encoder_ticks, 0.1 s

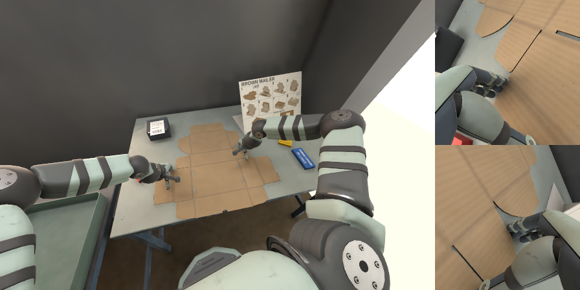R joints 110 53 45 101 47 23 -41, 523 -353 796, -11 -12 -99, 98 -17 -9, 81, tips 13 -10 103, 18 88 105, 4 87 105, -11 90 102. L joints 107 14 50 99 39 18 -26, 523 43 796, -8 4 -100, -95 31 9, 81, tips 13 11 103, 18 -89 104, 3 -89 105, -11 -90 102. Torso joints 678. Base. Head -23 48. Camera 127 -32 1409, 61 -26 -75, -39 -92 0
3302,2656,2565,3193,2578,2311,1581,81,13,-10,103,18,88,105,4,87,105,-11,90,102,3269,2204,2612,3176,2487,2255,1748,81,13,11,103,18,-89,104,3,-89,105,-11,-90,102,678,0,0,2048,1785,2599

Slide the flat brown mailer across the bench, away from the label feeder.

3323,2692,2553,3272,2600,2349,1606,81,13,-10,103,18,89,104,3,88,106,-11,90,102,3274,2226,2620,3253,2512,2297,1781,81,13,10,104,18,-89,105,3,-88,106,-11,-90,102,678,0,0,2048,1785,2599
